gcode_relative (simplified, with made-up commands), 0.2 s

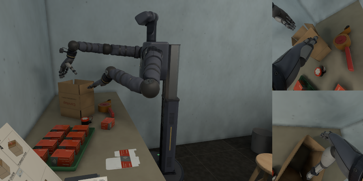R 656 35 1095, -21 12 -97, 86 -45 -24, 96, tips 15 -28 114, 21 119 116, 4 121 117, -13 120 113, -28 114 95. L 409 176 988, 12 -14 -98, -65 73 -18, 30, tips 56 -104 74, 27 -144 97, 5 -153 102, -18 -145 97, -40 -124 85. Base. Camera 254 1364 1320, -7 -97 -25, -100 7 1

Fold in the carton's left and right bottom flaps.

T1 G91 G1 X-3.1 Y1.6 Z-23.3
T1 M100 (thumb) -0.5 8.8 4.1
T1 M100 (index) -0.1 -6.6 2.8
T1 M100 (middle) 0.0 -3.8 1.2
T2 G91 G1 X3.7 Y-5.9 Z2.5 A0.1 B0.3 C0.5 S29.1
